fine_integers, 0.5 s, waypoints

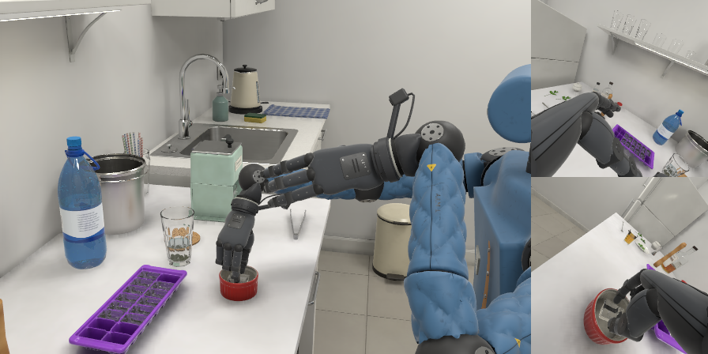R 673 -20 51, 5 3 -100, 19 98 4, 14, tips 17 25 123, 25 67 125, 6 44 75, -13 40 67. L 504 227 384, 61 -62 -49, -73 -69 -3, 96, tips 17 13 122, 29 -106 124, 6 -107 125, -18 -107 121. Camera 401 1043 670, 18 -93 -33, -98 -20 1
67296,-1975,5090,2937,30827,498,1361,1701,2522,12346,2533,6695,12458,560,4372,7489,-1311,4031,6684,50407,22686,38384,22242,-9785,13130,9600,1683,1261,12197,2905,-10594,12350,560,-10686,12460,-1799,-10704,12098

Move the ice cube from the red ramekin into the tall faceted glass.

67247,-1923,4043,2939,30828,498,1351,1710,2487,12344,2516,6716,12462,560,4402,7459,-1313,4031,6694,50408,22697,38372,22242,-9799,13148,9600,1683,1261,12197,2905,-10594,12350,560,-10685,12460,-1800,-10705,12098
